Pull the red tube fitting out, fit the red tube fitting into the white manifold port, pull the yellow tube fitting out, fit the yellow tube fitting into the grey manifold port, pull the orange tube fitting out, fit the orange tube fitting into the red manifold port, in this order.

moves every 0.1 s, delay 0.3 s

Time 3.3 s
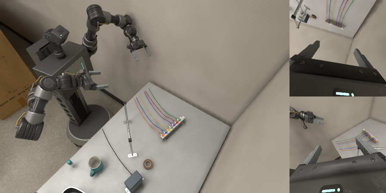C552 R437683426579539548550505414110e360685344 L497699494546556431576515563110e421631514

hold
B500500498
B502500491
B504500482
B505500473
L500500498 B506500465
R499500499 L499500498 B508500457
B510500450
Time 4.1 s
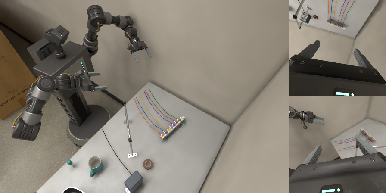C552 R436682422580539545547505412110e356685343 L498699488544556430578515560110e422630512

R499500499 L500500499 B511499442
B512499436
B513499431
L499499499 B513499429
B514499424
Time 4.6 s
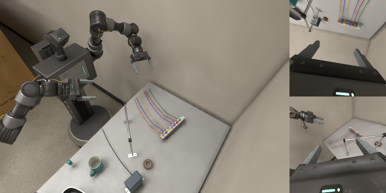C552 R424683402587539529530505405110e334685340 L498699455530556423588515545110e428631495

B515499421
R499500499 L499500499 B515499420
B515499418
B515499420
B516499420
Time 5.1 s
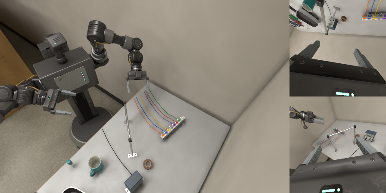C552 R401683377592539503501505400110e297685343 L487699407506556417597515518110e430631466

B515499424
B514499425
B513499431
B512499435
B511499441
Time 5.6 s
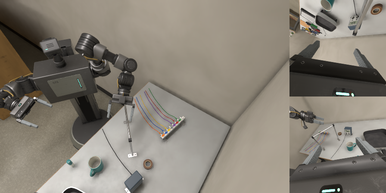C552 R370683359589539475471505404110e260685358 L461699362481556419598515488110e424631435

B510499448
L501500501 B509499456
B507499464
R502500501 L502500501 B505499471
R502499501 B504499479
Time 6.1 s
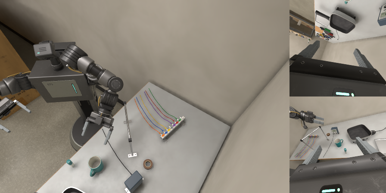C552 R343683352581539456450505413110e235685377 L432699335464556426593515466110e413631413

B502499489
R502500500 L502500501
R502500500
L501499501
hold
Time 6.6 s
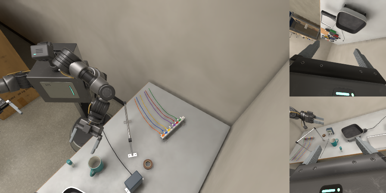C552 R334683352577539449443505418110e227685387 L421699326458556429590515458110e407631404

R499500500
hold
hold
L505500500498500498500 B500500500
L511499500496501496493e509497504
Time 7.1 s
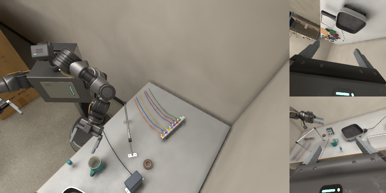C552 R334683352577539449444505418110e227685387 L421699327458556429590515458110e407631404

L521498499493502492500e516496504
L531497498490503488485e520497501
L543497499487503483500
L552496500485503479490
L557495502485503475500
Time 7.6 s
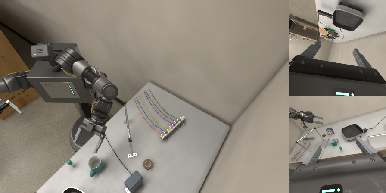C552 R334683352577539449444505418110e227685387 L427699326461554426590504456097e411630405

L560495505485503472491
L561496509487502471500
L562497512489502470491e529500506
L561498515492501469500e527500507
L560499517494501468492e524501505
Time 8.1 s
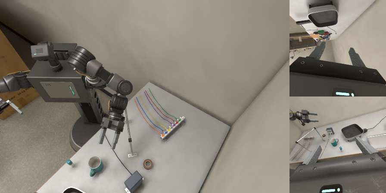C552 R334683352577539449444505418110e227685387 L455696328477546415579457455076e424629405

L558502520496500468500e522502503
L557505523498500467491e522503503
L555508526501500468500e520504503
L554511530503500467491e521505502
L550514532506500468500e520506501
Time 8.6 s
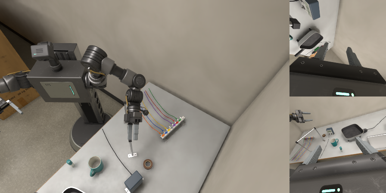C552 R334682352577539449444505418110e227685387 L486696336500543410542418461052e438630407

L548518534508500469492e520506501
L544522536511501470500
L541525538512501471492
L538529540514502472500
L535531540515502473495
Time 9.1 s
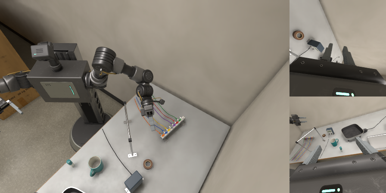C552 R334683352577539449444505418110e227685387 L512703352523544413492412453033e449633409

L531535541517503475500
L528536541517503476500
L526539542518503477500
L523541541519504479500e531520505
L519543540519504481500
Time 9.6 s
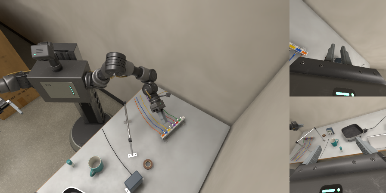C552 R334682352577539449444505418110e227685387 L530719373542550424453441435020e462639408

L516544540519504483497
L514546540520505484497
L513547539520505485500
L510546536518505487500
L507544533517505489500
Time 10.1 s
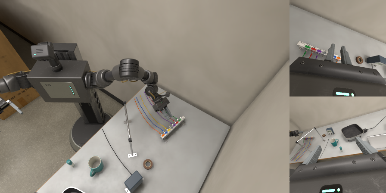C552 R334682352577539449444505418110e227685387 L540741393556555438434484426019e478650411

L505537528514504491500
L504530523512503493500
L503520515508502496500
L501512509505501497500
L500505504
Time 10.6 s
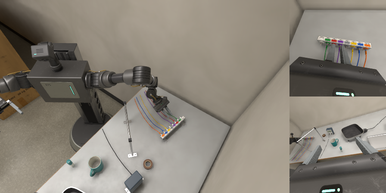C552 R334682352577539449444505418110e227685387 L545762410563560450428519433017e494666415

hold
hold
L502502499
L505505497
L510510495e503505499
L513514493
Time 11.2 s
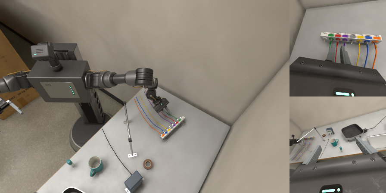C552 R334683352577539449444505418110e227685387 L545767413564561453428526435017e497671417

L512515494
L510514495501499500500
L507512495
L506511496
L505509497
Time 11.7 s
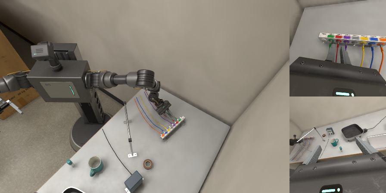C552 R334682352577539449444505418110e227685387 L550772411564561453428526435017e499674417

L503507498
L501504499
hold
L500500500
L500500500500500500483
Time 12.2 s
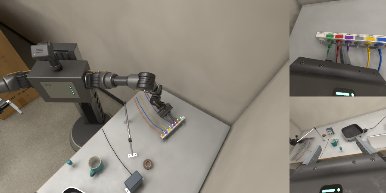C552 R334682352577539449444505418110e227685387 L553778409565561454429526435017e500678416

hold
hold
hold
hold
hold
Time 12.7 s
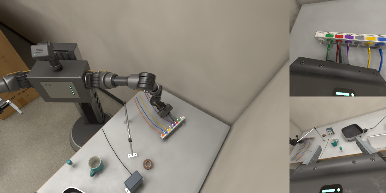C552 R334682352577539449444505418110e227685387 L553778409565561454429526435005e500678416

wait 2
L498499502
L495499505
L492499508
L490499511
L489496513
L494492511
L501488510
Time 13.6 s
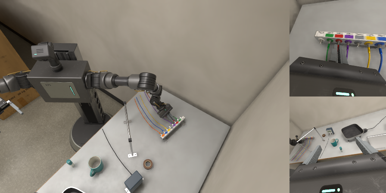C552 R335683351577539449443505418110e227685387 L553778409565560454429526435005e501678416

L507484512
L515487518
L520495522
L521506519
L517512512
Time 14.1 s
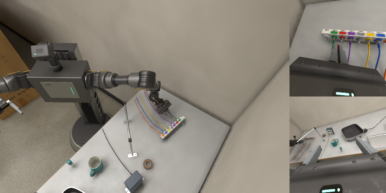C552 R335683351577539449444505418110e227685387 L551774416565561454429526435005e501676418

L512514505
L507512500
L505507497
L505503497
L505501496
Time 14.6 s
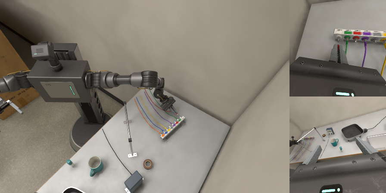C552 R335682352577539449444505418110e227685387 L560776423564561454429526435005e505681424

L504500496
L503500496
L502500497
L503500497
L504499497
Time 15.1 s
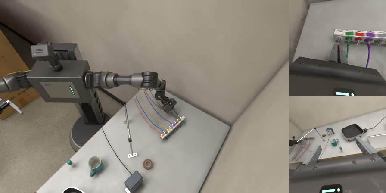C552 R334683352577539449444505418110e227685387 L563778421565561454429526435005e505683423

L503499497
hold
hold
L504500496
L505500495
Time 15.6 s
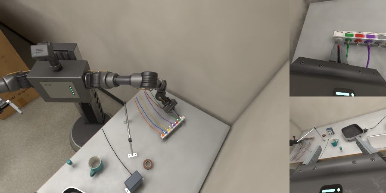C552 R334682352577539449444505418110e227685387 L563778420564562454429526435005e505682423

L506499494
L508500492
L509500492
L509500491
hold
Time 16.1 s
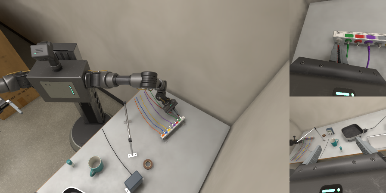C552 R334682352577538449444505418110e227685387 L564778420564562455429526435005e505682422

hold
L504499496
L502499498
L501499499
L500499500
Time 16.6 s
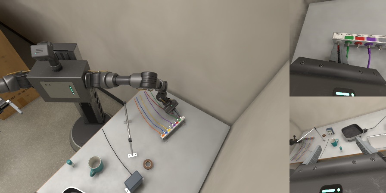C552 R334682352577538449444505418110e227685387 L565778419564562455429526435005e504682422

L499499500
hold
L499499500
hold
hold
L500499500499500500513
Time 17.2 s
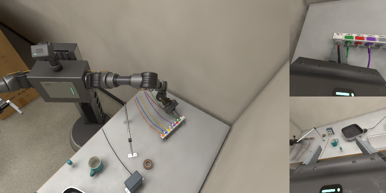C552 R334682352577539449443505418110e227685387 L565778419565561454429526435005e504682422

hold
L500499500
hold
L498497500
L496492501
L493486501
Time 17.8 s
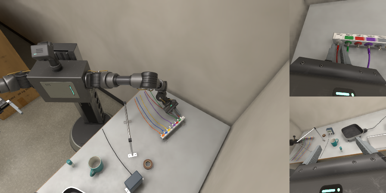C552 R334682352577539449444505418110e227685387 L565778419565561454429526434018e505682422

L489482499e492484495
L482486491
L477492483
L471497475
L467499470
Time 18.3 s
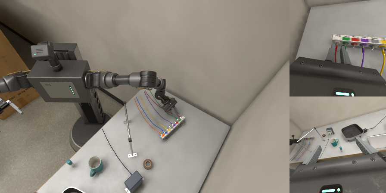C552 R334683352577539449444505418110e227685387 L561772418565561454429526434018e503679421

L464500468
L465500469
L469500472
L475501477
L484505484
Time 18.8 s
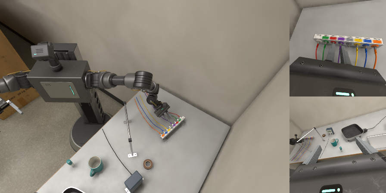C552 R334683352577539449443505418110e227685387 L545771405565560454429526434018e496672412

L492509489
L498512492
L502512494
L502511496e503508498
L502509497e503506500
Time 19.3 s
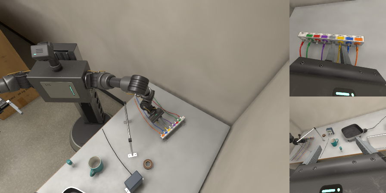C552 R334683352577539449443505418110e227685387 L536774395565561454429526434018e490671403

L501505498
hold
hold
L500500500500500500482
hold
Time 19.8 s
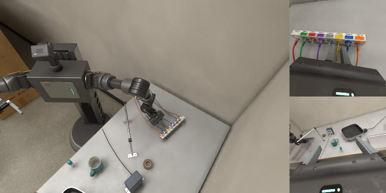C552 R334682352577539449444505418110e227685387 L537778393565561454429526434018e491675401

hold
hold
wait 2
L498500503
L496499505
L493499508
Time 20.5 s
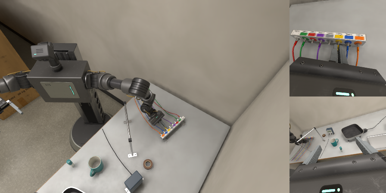C552 R334683352577539449444505418110e227685387 L537778393565561454429526434005e491675401

L490499511
L490499514501500501500
L494498513
L503499513
L510500514
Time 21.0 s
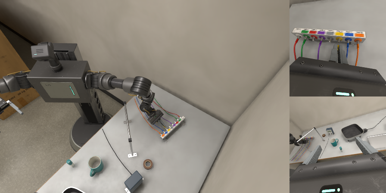C552 R334683351577539449444505418110e227685387 L534778396565561454429526434005e493675404

L513500510
L511501505
L509501500
L507501497
L505500495
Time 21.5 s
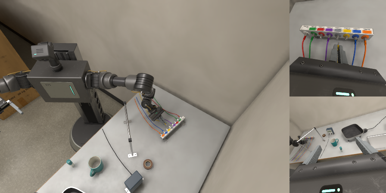C552 R334682352577539449444505418110e227685387 L537778402564561454429525435005e497676411

L504500496
L503499497
L503499497
L503500496
L503500497
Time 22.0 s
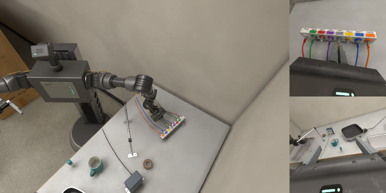C552 R334683352577539449443505418110e227685387 L541778401564561454429526435005e496676408

L503500497
hold
L502500498
hold
hold
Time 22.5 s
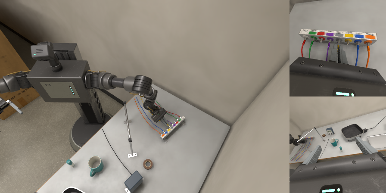C552 R334682352577539449444505418110e227685387 L541778400564561454429525435005e495676407

L503500497
L505500495
L506500494
L507500493
L508500492
L509500491
hold
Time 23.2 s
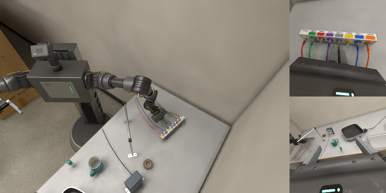C552 R334682352577538449444505418110e227685387 L542778399564562454429525435005e494676405

hold
L506501494
L504501496
L502501498
L500500500
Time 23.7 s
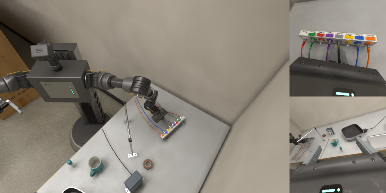C552 R334682352577538449444505418110e227685387 L542778399564562455429525435005e493676404

hold
hold
L501501498
L502501497
L503501496
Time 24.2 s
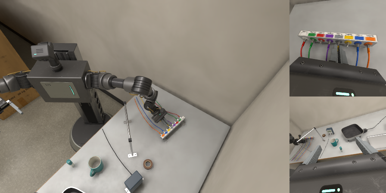C552 R334682352577539449443505418110e227685387 L542778398564561454429526435005e494676405

L505501495
L506501494
L506501494
L506501494
hold
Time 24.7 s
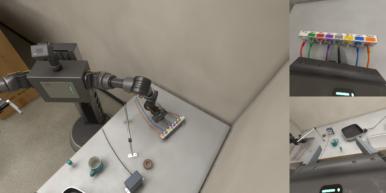C552 R334682352577538449444505418110e227685387 L543778398564562454429526435005e493676405

L504501496
L503501498
L501501500
L499501501
hold
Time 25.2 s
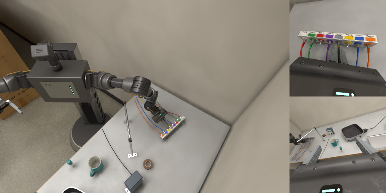C552 R334682352577538449444505418110e227685387 L543778398564562454429526435005e493676404

hold
hold
L500501499
L501501498
L502501497
L504501496
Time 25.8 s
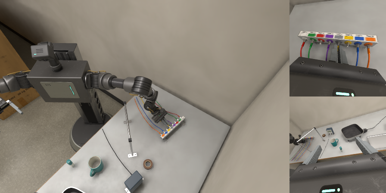C552 R334682352577539449443505418110e227685387 L543778398565561454429526435005e494676405

L504501496
hold
hold
hold
L504500496
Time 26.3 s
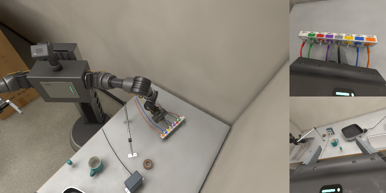C552 R334682352577538449444505418110e227685387 L543778398564561454429526435005e493676404

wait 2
L504501496
L503501497
L501501499
L500501500
L499501501
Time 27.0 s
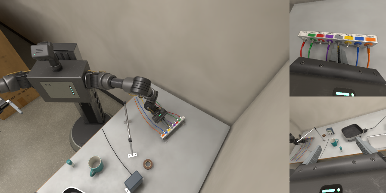C552 R334682352577538449444505418110e227685387 L543778398564562454429526435005e493676404

L498501501
hold
hold
L499501500500500501513
Le501498502
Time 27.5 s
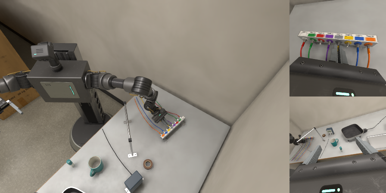C552 R334682352577539449443505418110e227685387 L543778398565560454429526435005e494677405

L500500500
hold
L499496501
L496492501
L492486501
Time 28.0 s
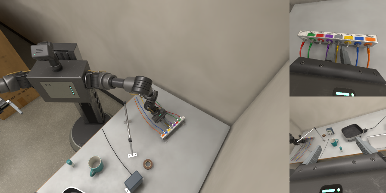C552 R334682352577539449444505418110e227685387 L543778398564561454429525434018e494676406

L489483500
L487486495496500504500
L485493490491500510500
L484498487488501513500
L484500487488501513500
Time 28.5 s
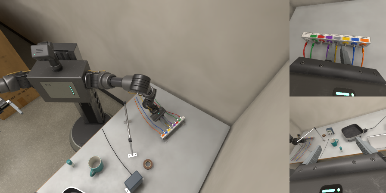C552 R334682352577539449444505418110e227685387 L539772398564561453429525434018e492672405

L483500486488500513500
L482499484487500514500
L483500484487500514500
L486502486488500512500
L490505489492500509500
